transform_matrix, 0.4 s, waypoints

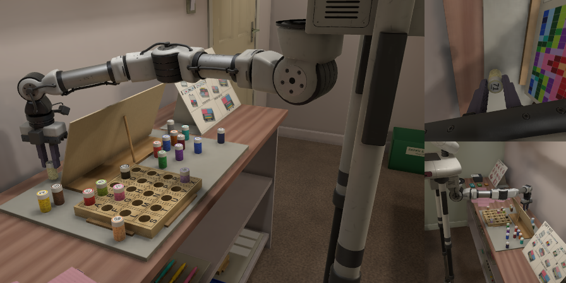R 920 34 68, 0 -2 -100, -99 -14 0, 25. Base. Camera 188 767 525, 29 -87 -39, -95 -31 -1
matrix: 0.143 -0.990 0.003 0.920 -0.990 -0.143 -0.016 0.034 0.016 -0.001 -1.000 0.068; gripper: 0.025
base: 0.000 0.000 0.000

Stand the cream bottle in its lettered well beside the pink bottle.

matrix: 0.143 -0.990 0.003 0.901 -0.990 -0.143 -0.016 0.086 0.016 -0.001 -1.000 0.127; gripper: 0.018
